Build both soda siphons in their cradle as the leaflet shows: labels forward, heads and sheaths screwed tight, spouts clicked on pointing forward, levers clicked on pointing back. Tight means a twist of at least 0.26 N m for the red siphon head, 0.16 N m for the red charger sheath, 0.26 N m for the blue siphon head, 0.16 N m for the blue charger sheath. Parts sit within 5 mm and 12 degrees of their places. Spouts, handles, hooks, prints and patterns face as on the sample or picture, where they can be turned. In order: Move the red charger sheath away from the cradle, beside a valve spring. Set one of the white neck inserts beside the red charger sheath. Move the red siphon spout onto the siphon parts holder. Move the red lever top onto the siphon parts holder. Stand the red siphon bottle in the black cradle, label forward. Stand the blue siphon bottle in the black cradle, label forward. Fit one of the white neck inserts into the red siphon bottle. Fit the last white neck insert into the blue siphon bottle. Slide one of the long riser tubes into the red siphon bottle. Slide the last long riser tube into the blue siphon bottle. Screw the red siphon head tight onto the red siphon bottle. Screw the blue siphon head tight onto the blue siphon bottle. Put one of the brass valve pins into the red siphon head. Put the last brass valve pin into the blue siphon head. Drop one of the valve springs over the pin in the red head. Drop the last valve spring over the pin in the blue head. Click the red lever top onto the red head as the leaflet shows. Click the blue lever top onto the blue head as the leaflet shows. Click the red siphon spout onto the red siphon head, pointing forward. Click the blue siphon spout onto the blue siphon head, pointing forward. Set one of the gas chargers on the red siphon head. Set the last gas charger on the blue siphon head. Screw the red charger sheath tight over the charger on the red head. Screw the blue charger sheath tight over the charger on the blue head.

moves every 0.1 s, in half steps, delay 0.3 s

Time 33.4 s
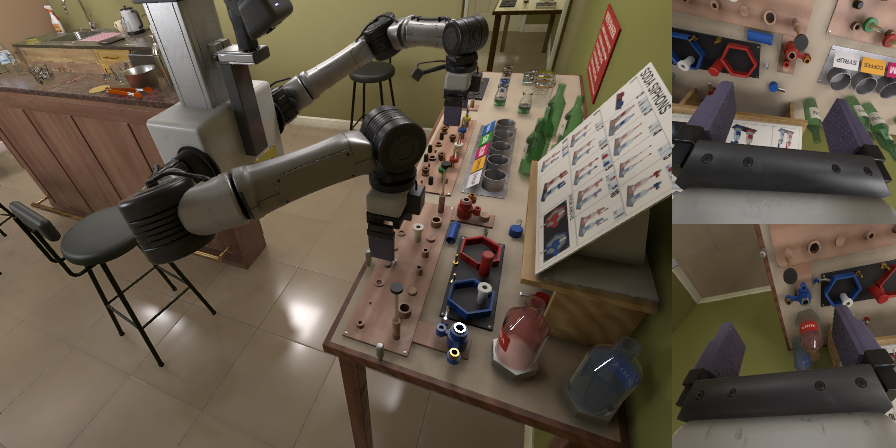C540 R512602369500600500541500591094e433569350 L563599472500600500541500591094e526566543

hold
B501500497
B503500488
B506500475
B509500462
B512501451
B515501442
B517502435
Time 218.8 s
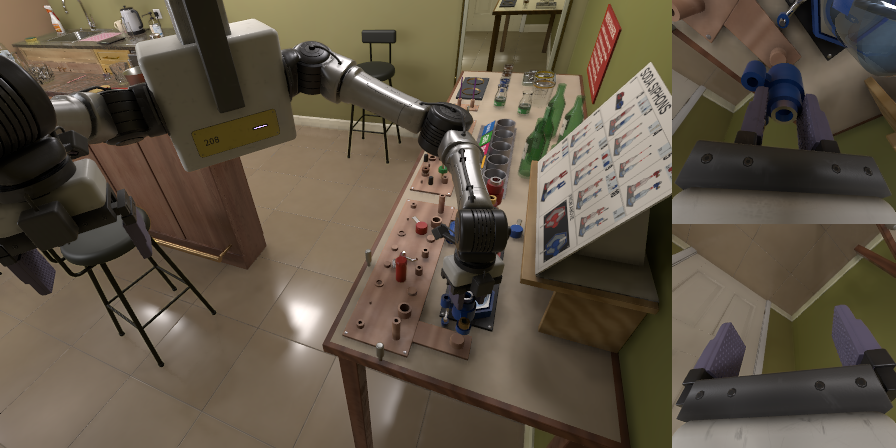C540 R423565325500600500590500544094e351532361 L549645368500600499597500525033e552595450

L520410537502466499500
L523418545500466500500
L528444554500468500500
L532472559501472502500
L528500554501478502500
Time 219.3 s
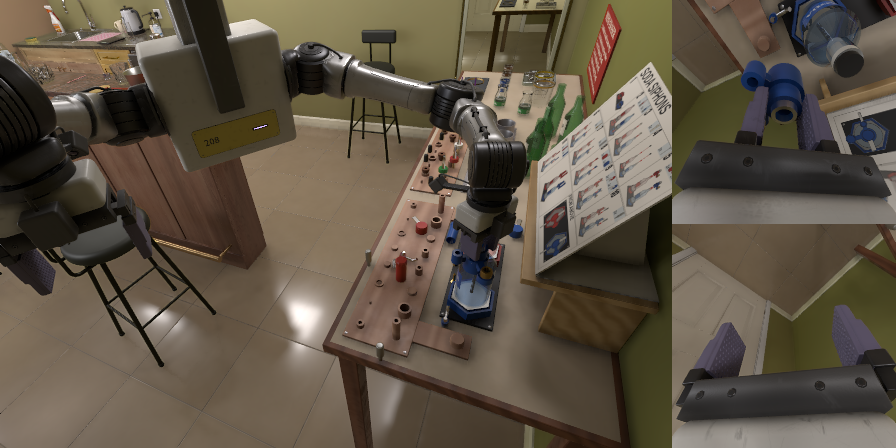C540 R423565325500600500590500544094e351532361 L553619377500600500584500554033e559585458

L522518543500484500500
L513524525500492500500
L505520509500496500500e504502516
L501510502
hold
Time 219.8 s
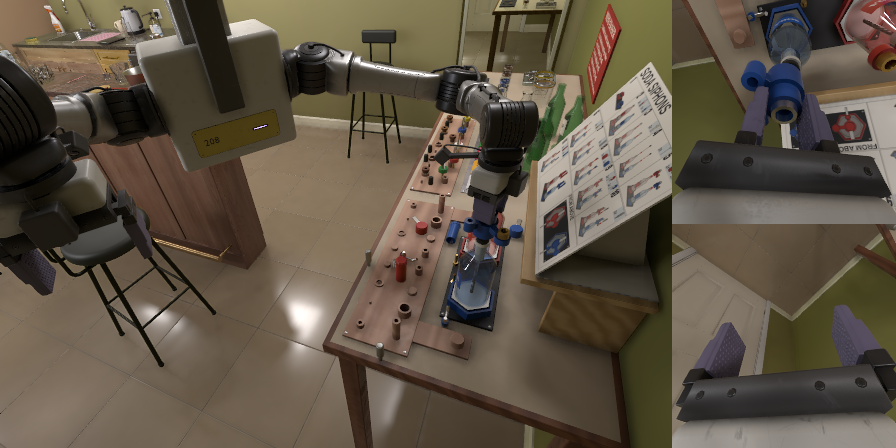C540 R423565325500600500590500544094e351532361 L561613391500600499569500573033e564583471

hold
L501504497500502500500
L501510497
L501514497
L499516498
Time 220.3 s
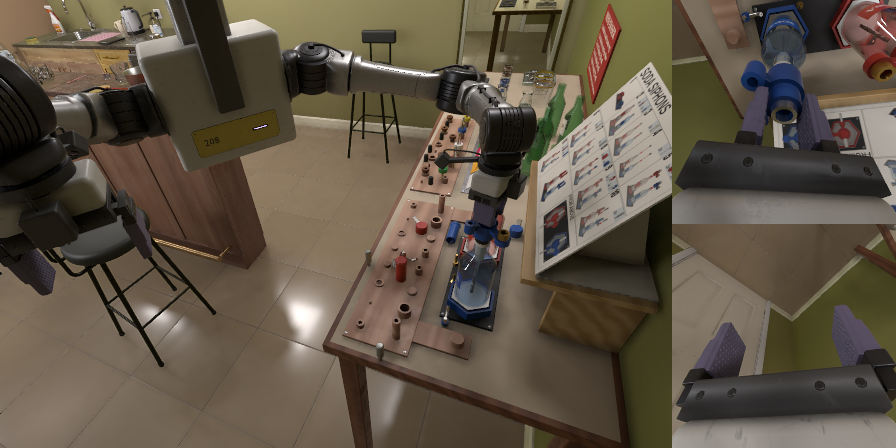C540 R423565325500600500590500544094e351532361 L561616393500600500568500574033e565584473

L500522500
L500526500
L500522500
L500514500
L500508500
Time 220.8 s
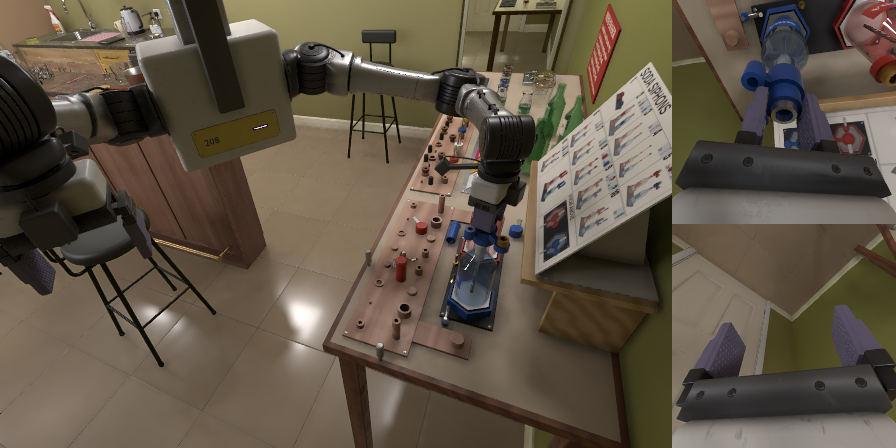C540 R423565325500600500590500544094e351532361 L562620392500600500568500573033e564585473

hold
hold
L500504500500522500500
L500504500500546500500
L500504500500572500500
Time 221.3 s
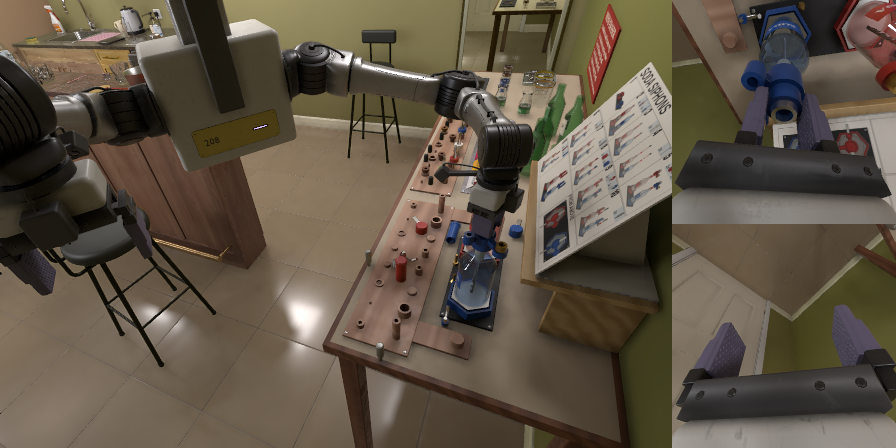C540 R423565325500600500590500544094e351532361 L562623392500600500568500573033e564587473

L500504500500592500500
L500504500500600500500e502490499
L498504501502602499500
L500504500502604499500
L500504500500602500500
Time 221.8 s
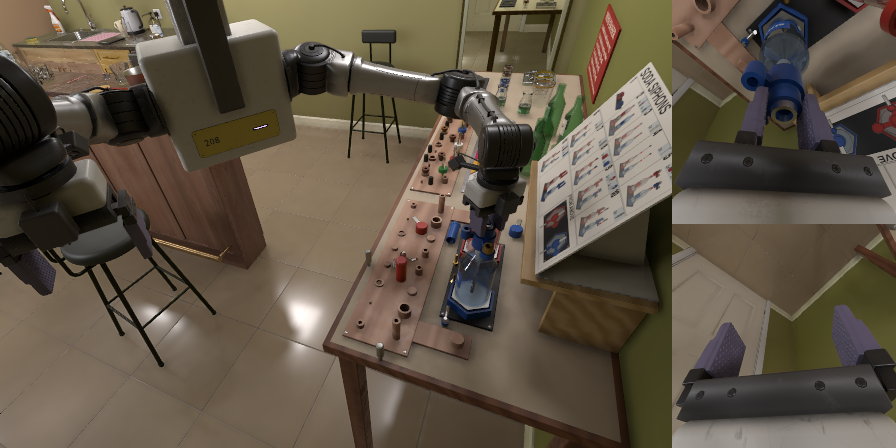C540 R423565325500600500590500544094e351532361 L562623392500600499597500523033e564586473

L500504500500602500500
L500504500499602498500
L500504500499602498500e503490501
L500504500500602500500
L500504500500602500500
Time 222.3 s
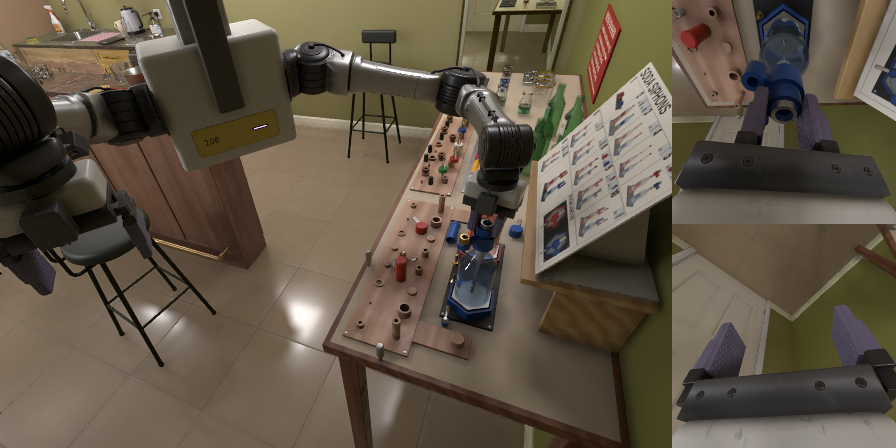C540 R423565325500600500590500544094e351532361 L562623392500600500574500433033e564585473

L500504500500602500500
L500504500500602500500
L500504500500602500500
L500504500500602500500e501492504
L500504500500602500500
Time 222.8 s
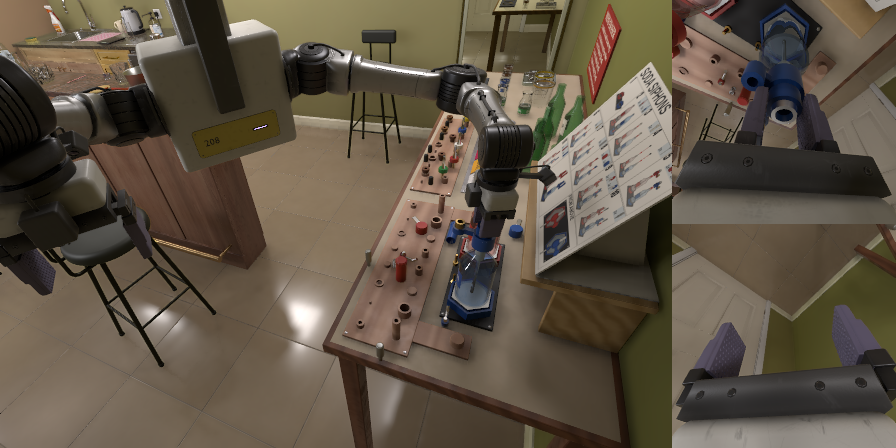C540 R423565325500600500590500544094e351532361 L562623392500600500479500402033e565583473

L500504500500602500500
L500504500500598500500
L500504500500580500500
L500504500500558500510
L500504500500532500500
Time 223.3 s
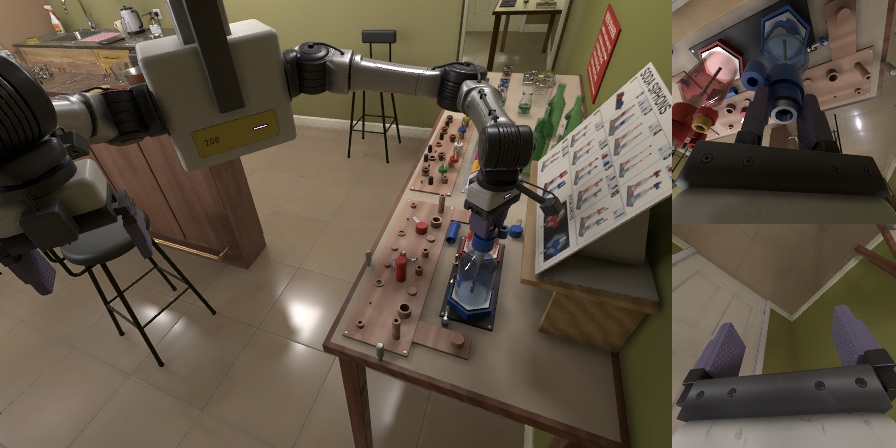C540 R423565325500600500590500544094e351532361 L562623392500600500408500461033e565582474

hold
hold
hold
L500498500
L500498500500496500500
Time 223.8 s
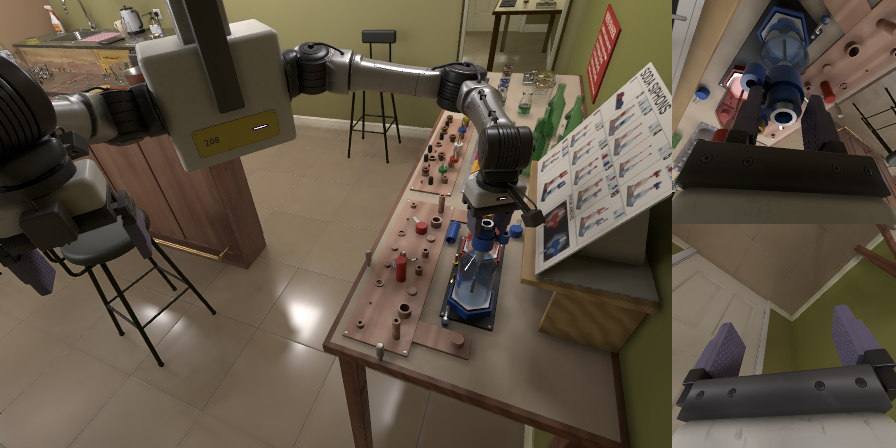C540 R423565325500600500590500544094e351532361 L562624392500600500401500487043e565582473

L500498500500476500500
L500500500500452500500e501496502
L500500500500424500500
L500500500500404500500
L500500500500394500500
L500500500500392500500
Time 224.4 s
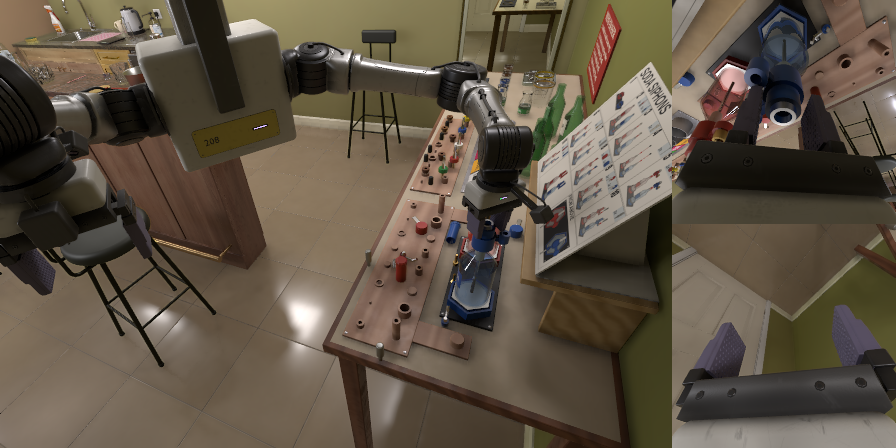C540 R423565325500600500590500544094e351532361 L562624392500600500407500462043e565581473

L500500500500390500500e500500500
L500500500500390500500
L500500500502390499500
L498500501502390499500
L500500500500392500500
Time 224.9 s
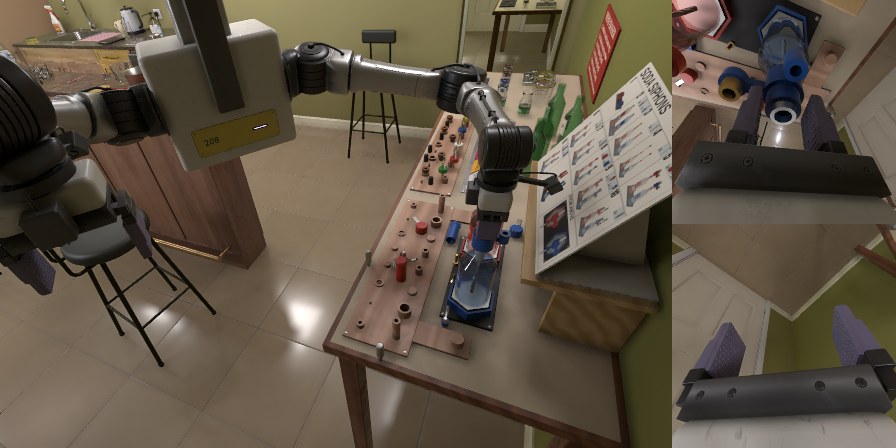C540 R423565325500600500590500544094e351532361 L562624392500600500482500402043e565583474

L500500500500392500500e500500500
L500500500500392500500
L500500500500392500500
L500502500500390500500
L500500500502390499500
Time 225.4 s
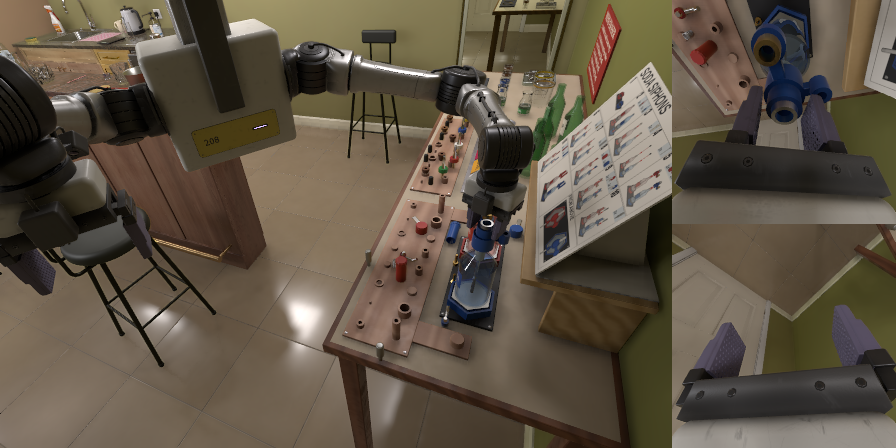C540 R423565325500600500590500544094e351532361 L562623392500600500581500442043e565584473

L500500500502392499500e499502498
L499500498500392500500
L500500500500390500500
L498500501500392500500
L500500500500392500500
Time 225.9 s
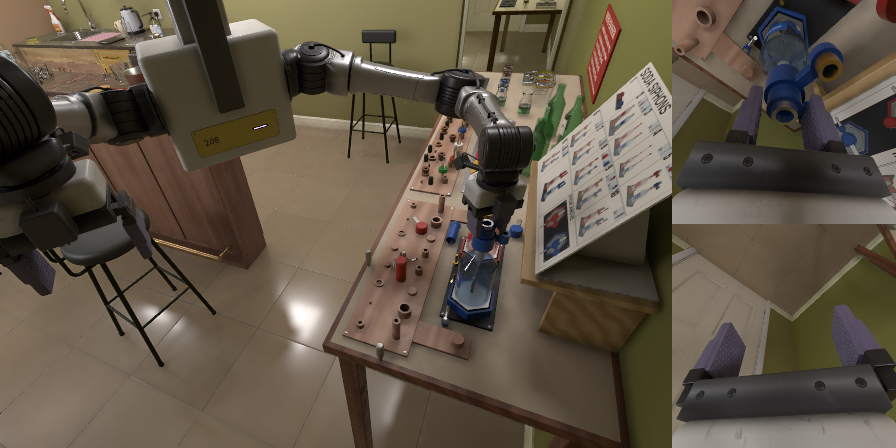C540 R423565325500600500590500544094e351532361 L562623392500600500592500540043e564586473

L500500500500390500500e500502500
L500500500500390500500
L500500500502390499500
L500500500502392499500
L500500500500392500500
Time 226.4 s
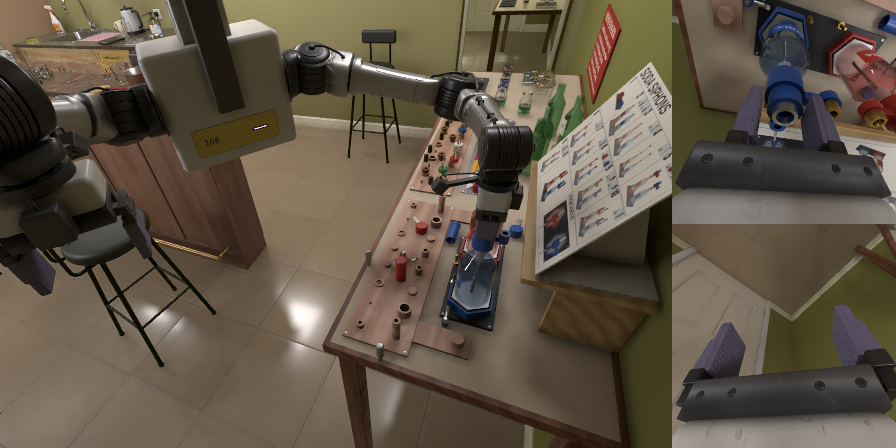C540 R423565325500600500590500544094e351532361 L561624392500600500523500597043e564587473

L500500500500392500500e499504503
L500502500500394500500
L500500500499412498500
L500500500500438500500
L500500500500468500500
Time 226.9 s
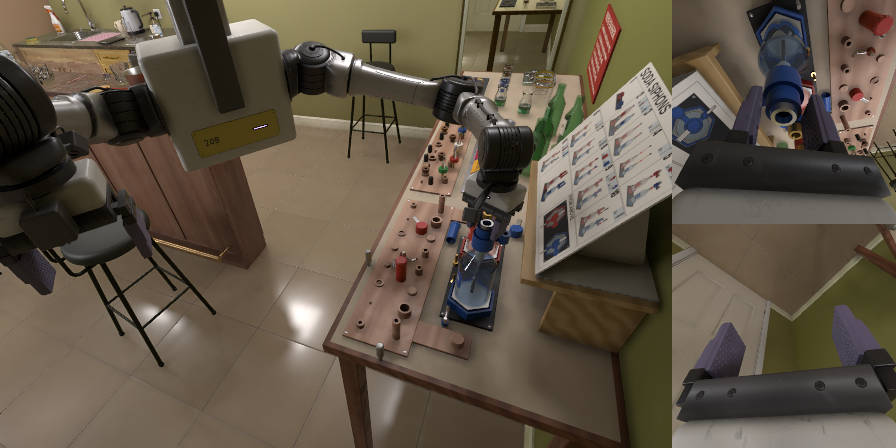C540 R423565325500600500590500544094e351532361 L561624392499600500429499571043e563589473

L500500500500490500500
L500500500500498500500
L500500500500500500486
hold
hold
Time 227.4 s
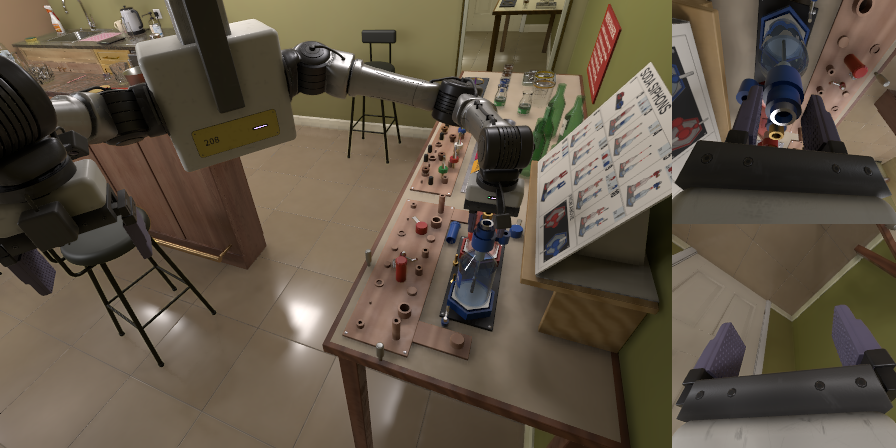C540 R423565325500600500590500544094e351532361 L562624392500600500407500538043e563591473

hold
hold
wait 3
L500500500500522500500
L500500500500550500500
L500500500500578500500
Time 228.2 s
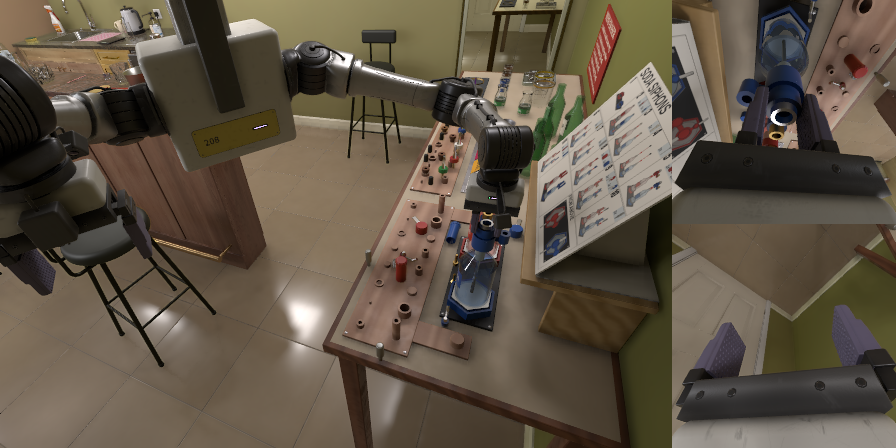C540 R423565325500600500590500544094e351532361 L562624392500600500408500538033e563591473

L500500500500596500500e504486499
L500500500500606500500
L500500500500608500500
L500500500500608500500
L500500500498608501500
